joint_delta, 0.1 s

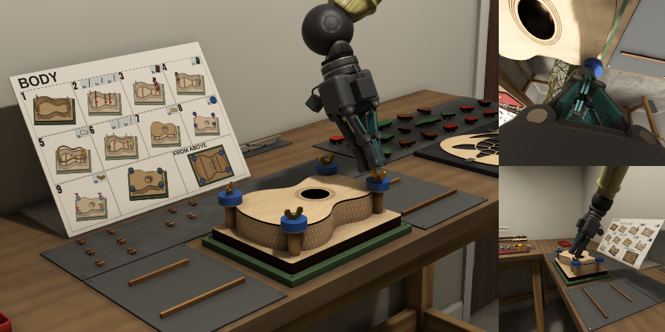R joints 132 38 30 124 -41 -58 63, 498 -178 1009, -45 17 -88, -35 -94 0, 0. Torso joints 710. Base. Camera -67 938 1437, 56 -76 -33, -81 -58 -4

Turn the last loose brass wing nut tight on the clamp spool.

R512519482506489494490500 B500500500
